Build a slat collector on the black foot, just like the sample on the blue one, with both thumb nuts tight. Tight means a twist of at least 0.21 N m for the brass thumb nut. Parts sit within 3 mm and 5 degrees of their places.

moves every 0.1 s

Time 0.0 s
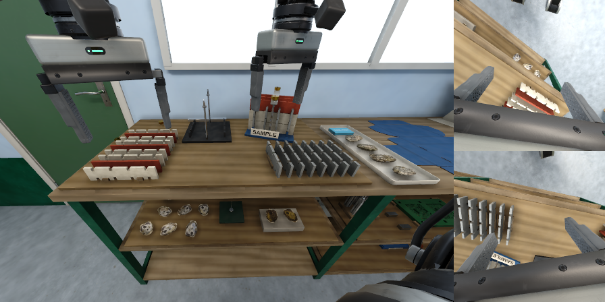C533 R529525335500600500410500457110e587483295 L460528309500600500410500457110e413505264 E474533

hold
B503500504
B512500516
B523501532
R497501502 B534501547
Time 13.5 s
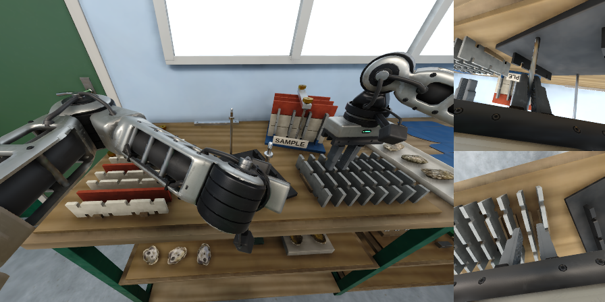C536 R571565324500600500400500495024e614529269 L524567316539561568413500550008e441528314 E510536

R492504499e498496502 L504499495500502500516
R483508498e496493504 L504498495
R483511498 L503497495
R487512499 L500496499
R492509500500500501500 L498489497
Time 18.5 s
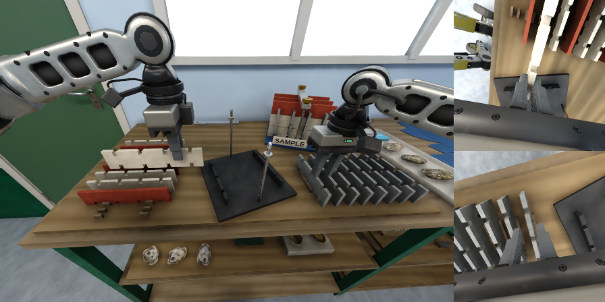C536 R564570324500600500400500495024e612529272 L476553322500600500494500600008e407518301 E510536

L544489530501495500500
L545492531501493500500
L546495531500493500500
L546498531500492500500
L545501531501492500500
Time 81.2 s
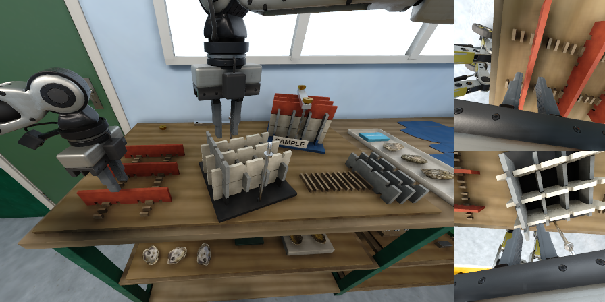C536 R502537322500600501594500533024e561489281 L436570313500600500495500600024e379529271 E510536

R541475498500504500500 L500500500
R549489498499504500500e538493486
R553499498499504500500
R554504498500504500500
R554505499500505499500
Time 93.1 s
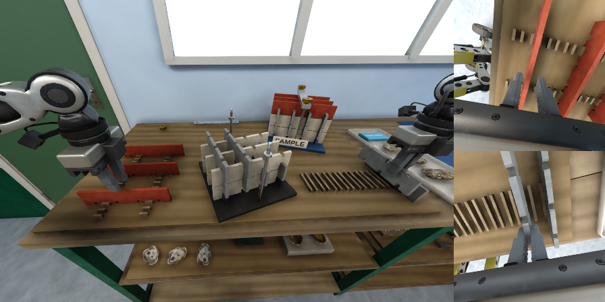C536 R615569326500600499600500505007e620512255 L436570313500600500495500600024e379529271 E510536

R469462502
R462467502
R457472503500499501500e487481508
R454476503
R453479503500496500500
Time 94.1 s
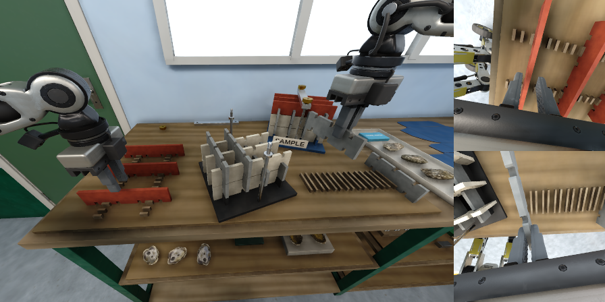C536 R566544329500600499597500524007e603496267 L436570313500600500495500600024e379529271 E510536

R450488503501491501500
R449491503501491500500
R448495503500493500500
R448498503
R450502503
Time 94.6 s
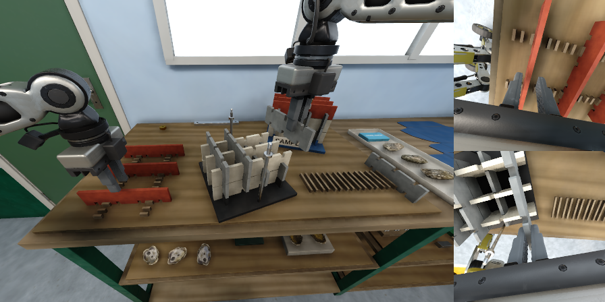C536 R537540331500600500594500535007e587492276 L436570313500600500495500600024e379529271 E510536

R452508502
R461514502e474501511
R475519502e485503507
R488517501501500501500
R496509500
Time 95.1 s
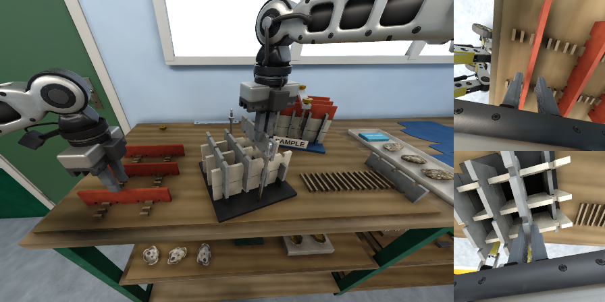C536 R522548332500600500594500535007e575493282 L436570313500600500495500600024e379529271 E510536

hold
hold
R501508500
R501517500499499499500
R501521500
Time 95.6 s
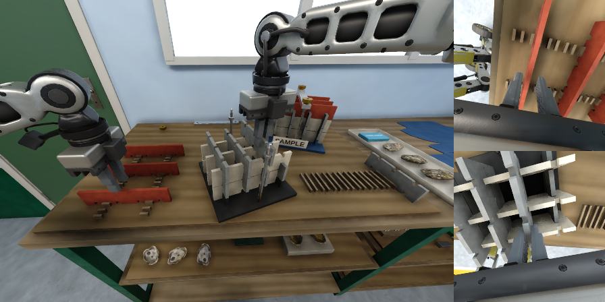C536 R523553332500600499593500536007e576495283 L436570313500600500495500600024e379530271 E510536

R500519500
R500511500
hold
R500502500
hold
R500502500500500500517
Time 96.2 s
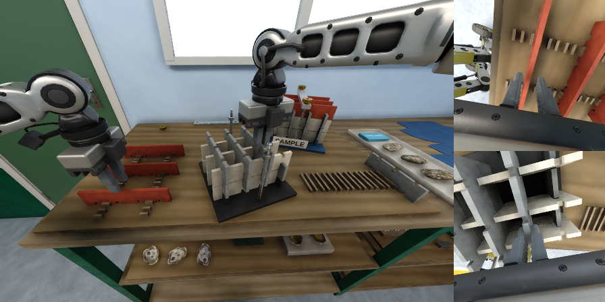C536 R523557332500600499593500536007e576497284 L436570313500600500495500600024e379530271 E510536

hold
R500500500
R500497500
R500494500
R501484500
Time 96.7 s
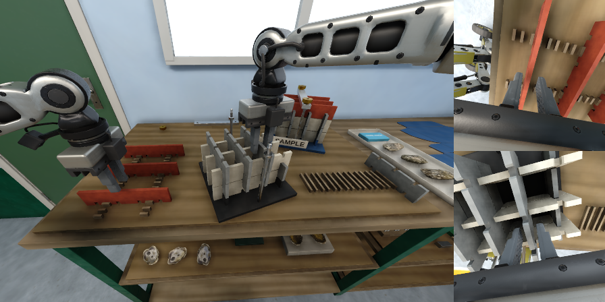C536 R523556332500600499593500536024e576496284 L436570313500600500495500600024e379530271 E510536

R502472500
R507461499500501500500
R515457499500502500500
R526463499500503500500
R536475498500503500500
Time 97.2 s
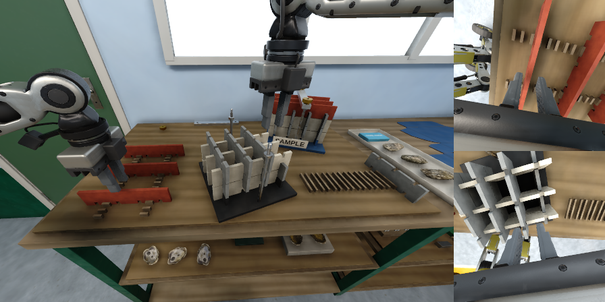C536 R529537331500600499594500533024e578490279 L436570313500600500495500600024e379530271 E510536

R544489498500503500500e527496484
R549500498500503500500
R551506498500504500500
R551509498500504500500
R551509497500504499500
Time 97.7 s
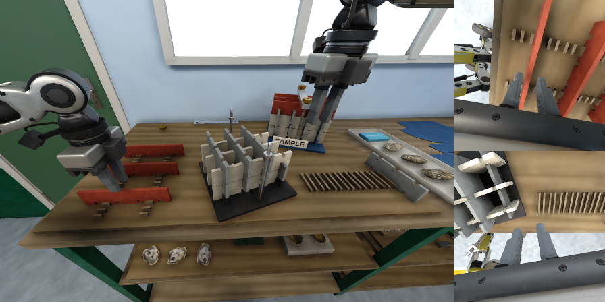C536 R555536330500600500596500527024e595492271 L436570313500600500495500600024e379529271 E510536

R551508497500503499500
R551507498500503500500e523508484
R552507498500504500500e521508484
R552504498500504500500e519508485
R552503497500504499500
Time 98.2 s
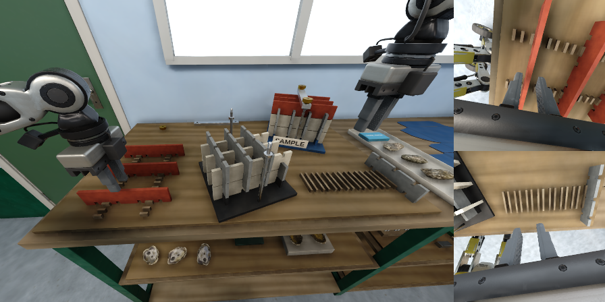C536 R584540329500600500598500520024e608497262 L436569313500600500495500600024e379529271 E510536

R551502498500504499500
R551502498500504500500
R551508498500503500500
R549515498500503500500
R543525498500504499500
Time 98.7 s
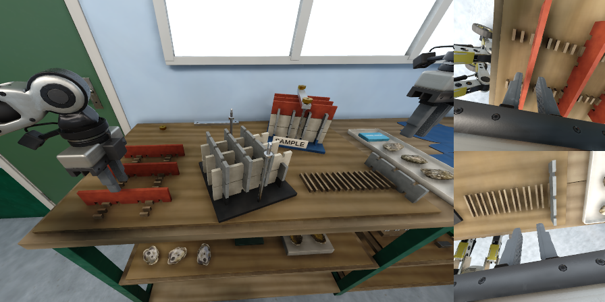C536 R611544327500600500599501514024e615503257 L436570313500600500495500600024e379530271 E510536

R537533499500504499500
R528541499500504500500
R520546499500504500500e508516496
R513548499e507515497
R507546500501502499500e506515499
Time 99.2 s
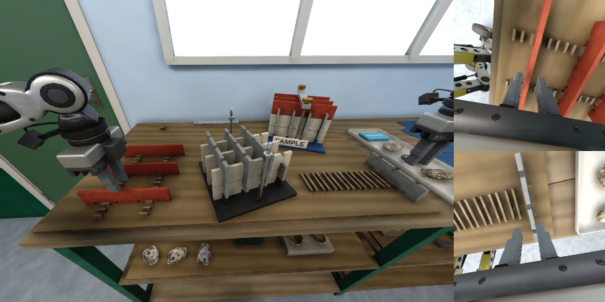C536 R625566327500600499600500507024e620512255 L436570313500600500495500600024e379529271 E510536

R503540500
R501531500
R500516500
R500505500
hold
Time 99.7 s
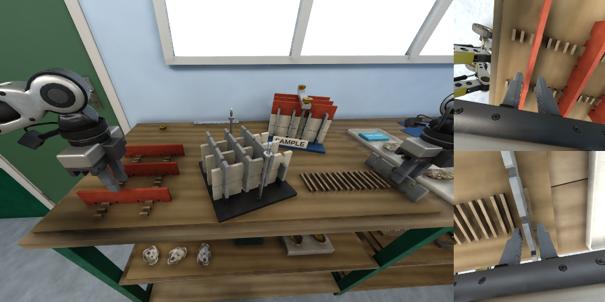C536 R626579327501600500600499506024e621517255 L436570313500600500495500600024e379529271 E510536

hold
R500500500500500501476
hold
hold
hold
R499492500
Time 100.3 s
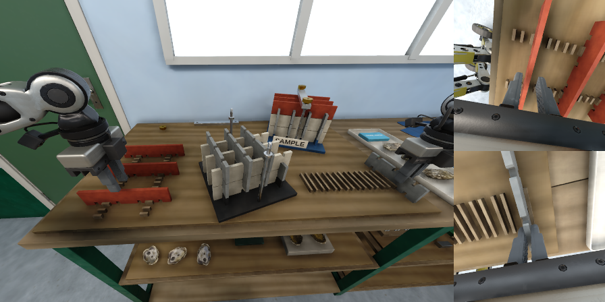C536 R626579327500600500600500506007e621517255 L436570313500600500495500600024e379529271 E510536

R499478500
R492466502
R482461502
R472462503
R464466504500499499500
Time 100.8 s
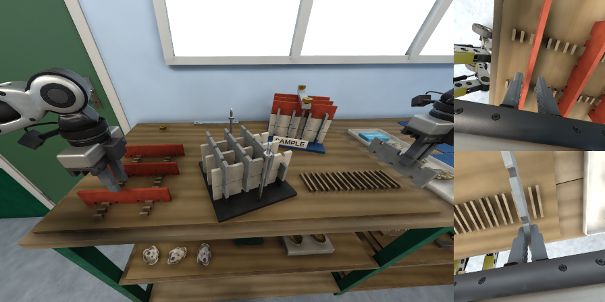C536 R619563328500600500600500506007e619511255 L436570313500600500495500600024e379529271 E510536

R459472504499497500500e489482507
R456475504499495500500e487483509
R455478504500494500500e487485510
R453481505500493501500e486487511
R453483505500493501500
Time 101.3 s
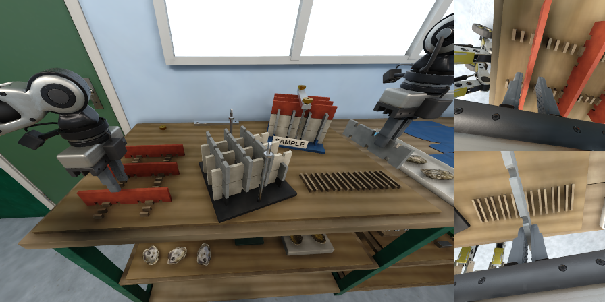C536 R595550330500600500599500515007e612502260 L436570313500600500495500600024e379529271 E510536

R452485505500493500500
R451487505500493500500
R451489506500493501500
R451491506500493501500
R451492506500493500500e474490516
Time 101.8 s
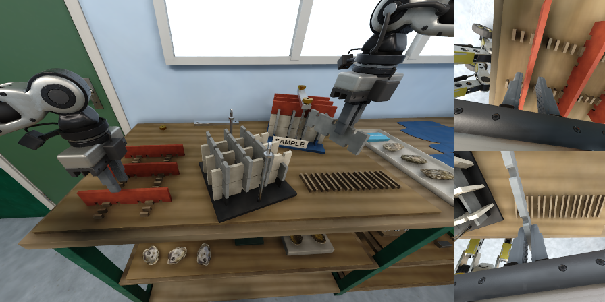C536 R569543333500600500596500528007e601497269 L436570313500600500495500600024e379530271 E510536

R451493505500494500500e472490516
R451495505500496501500e471493516
R451500506500497501500
R453506506
R462512504
